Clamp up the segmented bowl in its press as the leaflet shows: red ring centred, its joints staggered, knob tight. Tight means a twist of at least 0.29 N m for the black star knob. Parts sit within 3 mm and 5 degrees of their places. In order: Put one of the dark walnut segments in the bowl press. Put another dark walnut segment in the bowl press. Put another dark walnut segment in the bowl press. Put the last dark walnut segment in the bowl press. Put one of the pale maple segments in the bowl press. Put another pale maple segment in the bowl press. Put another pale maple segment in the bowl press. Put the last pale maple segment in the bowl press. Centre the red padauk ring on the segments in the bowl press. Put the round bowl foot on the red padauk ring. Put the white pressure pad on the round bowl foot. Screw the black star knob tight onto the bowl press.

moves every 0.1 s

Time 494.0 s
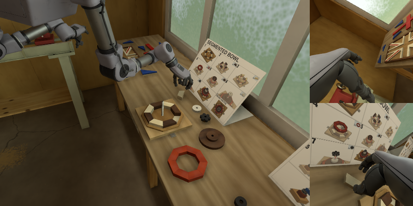C540 R536649469500600500594500466046t515516624i523577625m505577625r489540566l473538559e460588415 L384612549476577558463548421096t515512623i526395624m505394625r484394622l460398603e323581448

R500524500
R500525500
R500522500
R500518499
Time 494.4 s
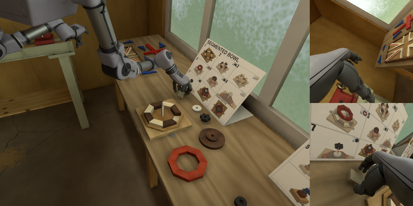C540 R536659469500600500594500466046t515516624i523577625m505577625r489540566l473538559e462588417 L384612549476577558463548421096t515512623i526395624m505394625r484394622l460398603e323581448

R500510500
R500504500
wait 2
Rt500502500i500499500m500498500
Rt500505500i500495500m500495500
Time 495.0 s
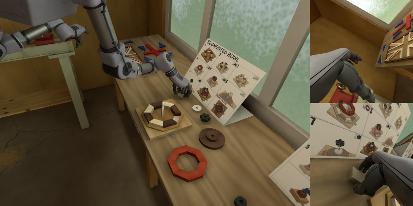C540 R536662469500600500594500466046t515517624i523577625m505577625r489540566l473538559e463588418 L384612549476577558463548421096t515512623i526395624m505394625r484394622l460398603e323581448

Rt500508500i499492500m500492500
Rt500510500i499490500m500490500
Rt500505500i500496500m500495500
Rt500503500i500495500m500496500
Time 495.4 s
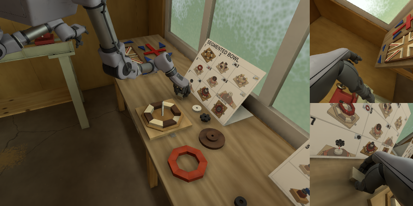C540 R536661469500600500594500466028t515525624i522568625m505568626r489540566l473538559e463588418 L384612549476577558463548421096t515512623i526395624m505394625r484394622l460398603e323581448

Rt501502499i500499499m500498499
Rt501511498i500495499m500494498r500500498l500500498
Rt502519495i499492498m500491497r500500497
Rt501520494i499491498m500491496r500500497l500500497
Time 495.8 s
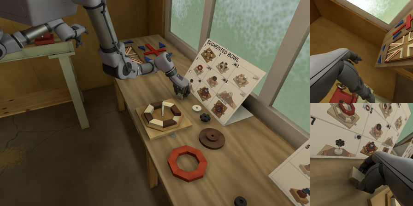C540 R536662469500600500594500466025t515527624i522567625m505567625r489540564l473538558e463588418 L384612549476577558463548421096t515512623i526395624m505394625r484394622l460398603e323581448

R500498500t501520494i499489497m500489496r500500497
R500488500r500500497l500500498
R500478497r500500497l500500498
R497472483499501500500r500500497l500500498
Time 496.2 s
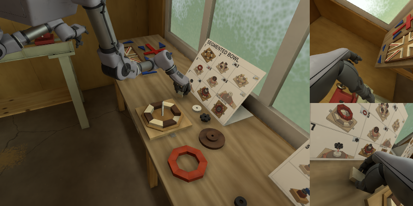C540 R536657469500600501594500466024t515527624i522566625m505566625r489540560l473538555e462588416 L384612549476577558463548421096t515512623i526395624m505394625r484394622l460398603e323581448

R494474465
R490481449500502500500r500501497l500501498
R489490442500502500500
R489494439499502500500
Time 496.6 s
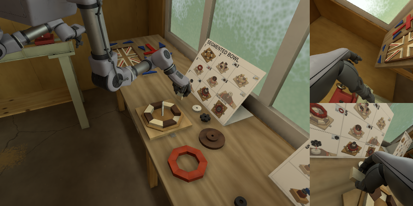C540 R532648450500600500593500464024t515527624i522566625m505566625r488541557l473539553e455590398 L384612549476578558463548421096t515512623i526395624m505394625r484394622l460398603e323581448

R489496438499502500500t502519494r500502499l500501498
R488498439500502500500
R489500445500502500500
R492500456
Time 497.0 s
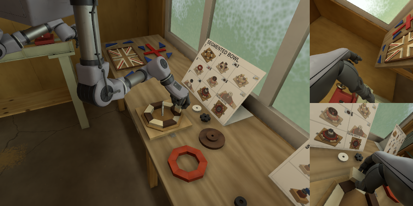C540 R527647425500600500592500461024t515527624i522566625m505566625r488543556l472540551e451586373 L384612549476578558463548421096t515512623i526395624m505394625r484394622l460398603e323581448

R495500470
R497500484
hold
hold
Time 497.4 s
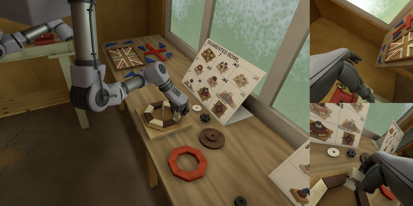C540 R526647417500600500592500461024t515527624i522566625m505566625r488543556l472540551e451583365 L384612549476578558463548421096t515512623i526395624m505394625r484394622l460398603e323581448

hold
R501504500
R501509501
R500513501500499500500
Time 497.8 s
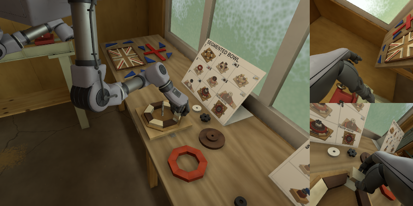C540 R526649417500600500592500461024t515527624i522566625m505566625r488543556l472540551e451584365 L384612549476577558463548421096t515512623i526395624m505394625r484394622l460398603e323581448

R499514501
R495511502
R492507504
R493506503
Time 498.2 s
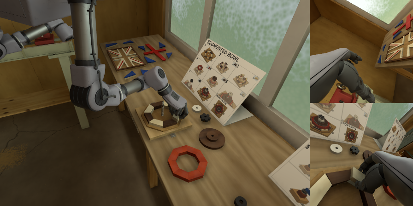C540 R524654418500600500592500462024t515527624i522566625m505566625r488543556l472540551e449584368 L384612549476577558463548421096t515512623i526395624m505394625r484394622l460398603e323581448

R498506500
R502505499
R504503498
R503503499
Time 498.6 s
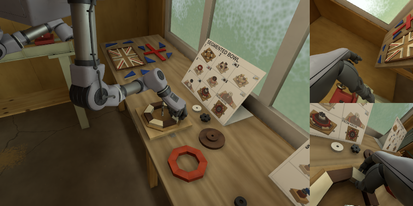C540 R524656418500600500592500462024t515527624i522566625m505566625r488543556l472540551e449585368 L384612549476577558463548421096t515512623i526395624m505394625r484394622l460398603e323581448

R501505499
hold
Rt502521494m500491497l500501500
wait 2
R501500500t501511497i500495499m500495498
Rt500500499i500499500m500500499l500499500
